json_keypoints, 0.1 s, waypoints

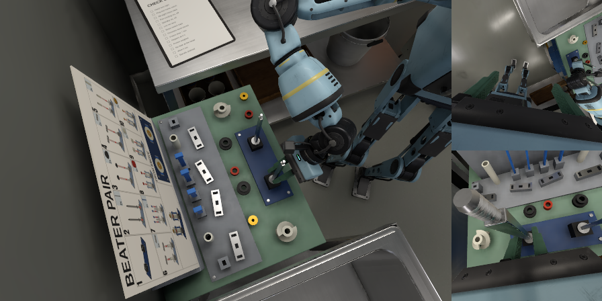R 391 -430 870, 41 -46 -79, -75 -67 0, 22. L 360 -61 1254, 0 0 -100, 0 -100 0, 110. Base. Camera 623 -480 1629, -31 -13 -94, -34 94 -1
{"right": {"points": [342.4, -375.4, 964.5, 406.9, -416.5, 869.8, 375.8, -444.3, 869.8]}, "left": {"points": [360.7, -61.8, 1374.5, 360.3, -126.3, 1254.3, 360.5, 3.7, 1254.7]}, "base": [0.0, 0.0, 0.000]}

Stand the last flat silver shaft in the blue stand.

{"right": {"points": [343.2, -375.6, 965.9, 408.1, -416.0, 870.9, 375.8, -444.8, 870.9]}, "left": {"points": [360.8, -61.7, 1374.4, 360.5, -126.3, 1254.2, 360.7, 3.7, 1254.7]}, "base": [0.0, -0.3, 0.000]}
